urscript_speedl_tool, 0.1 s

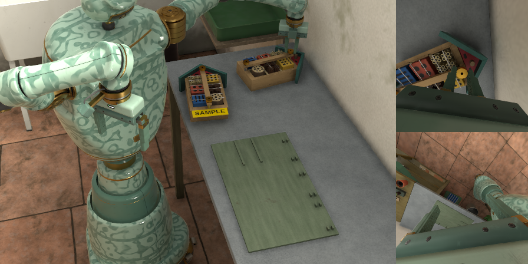R -189 806 886, 0 100 1, -87 -1 49, 110. L 354 1159 1781, -1 100 0, 98 1 -22, 25. Base. Camera 1262, -1 67 74, 100 2 0

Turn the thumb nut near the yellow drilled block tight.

speedl(in_tool([0.000, 0.000, 0.000, 0.00, 0.00, 0.00]), a=5) # right
rq_move(0) # right
speedl(in_tool([0.000, 0.000, 0.000, -0.01, 0.00, 1.92]), a=5) # left
rq_move(217) # left
set_base([0.000, 0.000, 0.00])
